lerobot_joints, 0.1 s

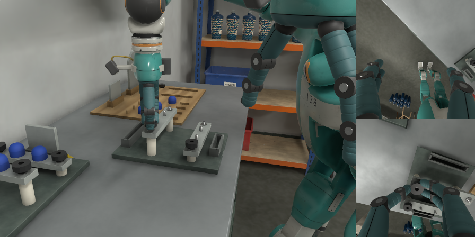R joints 120 49 -106 84 115 -70 162, 540 -118 945, -1 1 -100, -34 -94 -1, 18, tips 0 -17 145, 12 17 146, -12 19 146. L joints 133 69 -106 92 -61 84 -47, 508 232 1076, 0 0 -100, 0 -100 0, 126, tips 0 75 145, 12 -74 147, -12 -74 147. Torso joints 451. Base. Camera 736 435 1180, -40 -84 -36, -91 42 2
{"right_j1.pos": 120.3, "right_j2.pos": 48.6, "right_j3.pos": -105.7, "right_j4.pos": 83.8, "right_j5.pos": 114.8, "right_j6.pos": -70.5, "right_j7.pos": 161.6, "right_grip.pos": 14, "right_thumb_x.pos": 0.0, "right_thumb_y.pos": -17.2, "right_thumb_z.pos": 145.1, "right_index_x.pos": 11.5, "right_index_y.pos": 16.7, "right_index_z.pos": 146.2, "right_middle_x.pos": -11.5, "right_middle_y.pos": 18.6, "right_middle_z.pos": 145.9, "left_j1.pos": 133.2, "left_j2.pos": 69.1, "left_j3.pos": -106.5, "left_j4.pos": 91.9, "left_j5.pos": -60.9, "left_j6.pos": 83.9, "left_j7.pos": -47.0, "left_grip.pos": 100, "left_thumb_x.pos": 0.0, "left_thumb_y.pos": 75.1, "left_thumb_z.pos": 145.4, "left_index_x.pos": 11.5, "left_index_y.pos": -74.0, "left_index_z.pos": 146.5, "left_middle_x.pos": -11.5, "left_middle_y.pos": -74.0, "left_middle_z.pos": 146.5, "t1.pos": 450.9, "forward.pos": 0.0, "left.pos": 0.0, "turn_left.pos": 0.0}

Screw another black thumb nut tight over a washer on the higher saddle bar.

{"right_j1.pos": 120.4, "right_j2.pos": 48.6, "right_j3.pos": -105.0, "right_j4.pos": 84.4, "right_j5.pos": 113.6, "right_j6.pos": -71.1, "right_j7.pos": 157.1, "right_grip.pos": 3, "right_thumb_x.pos": 0.0, "right_thumb_y.pos": -15.2, "right_thumb_z.pos": 144.1, "right_index_x.pos": 11.5, "right_index_y.pos": 15.2, "right_index_z.pos": 145.8, "right_middle_x.pos": -11.5, "right_middle_y.pos": 17.1, "right_middle_z.pos": 145.4, "left_j1.pos": 133.3, "left_j2.pos": 69.1, "left_j3.pos": -106.5, "left_j4.pos": 91.9, "left_j5.pos": -60.9, "left_j6.pos": 83.9, "left_j7.pos": -47.0, "left_grip.pos": 100, "left_thumb_x.pos": 0.0, "left_thumb_y.pos": 75.1, "left_thumb_z.pos": 145.4, "left_index_x.pos": 11.5, "left_index_y.pos": -74.0, "left_index_z.pos": 146.6, "left_middle_x.pos": -11.5, "left_middle_y.pos": -74.0, "left_middle_z.pos": 146.5, "t1.pos": 450.8, "forward.pos": 0.1, "left.pos": -0.1, "turn_left.pos": 0.0}
